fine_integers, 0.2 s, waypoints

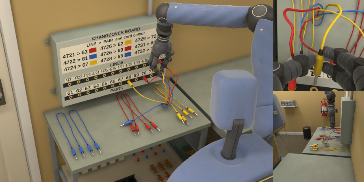R 907 -313 214, 7 0 -100, -6 100 -1, 6, tips 0 -15 176, 15 13 178, -15 15 178. Base. Camera -484 616 1312, 69 -40 -60, -48 -88 3
90689,-31284,21421,-985,30689,-55,625,0,-1457,17571,1517,1331,17825,-1517,1505,17806,0,0,0

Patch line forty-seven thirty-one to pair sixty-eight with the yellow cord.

91189,-31330,21311,-987,30693,-55,0,0,608,16607,1517,-430,17060,-1517,-248,17050,4,2,1
